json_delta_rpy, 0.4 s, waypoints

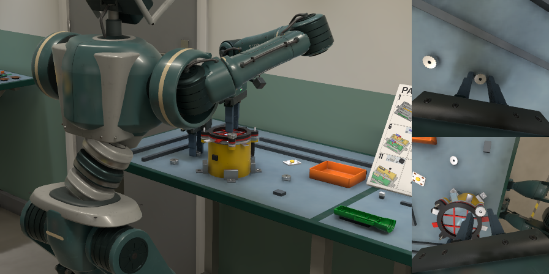R 369 -98 158, 0 0 -100, -95 -31 -1, 32. L 475 120 17, 0 0 -100, 99 14 0, 32. Base. Camera -1089 -1207 659, 74 61 -28, 64 -77 1

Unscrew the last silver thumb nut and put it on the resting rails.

{"right": {"position": {"x": 0.0, "y": -0.6, "z": -19.8}, "rotation": {"roll": 0.0, "pitch": 0.0, "yaw": -8.0}}, "left": {"position": {"x": 0.0, "y": -0.2, "z": 0.7}, "rotation": {"roll": 0.0, "pitch": -0.1, "yaw": 0.6}}, "base": {"forward": 0.0, "left": -0.1, "turn_left": 0.0}}
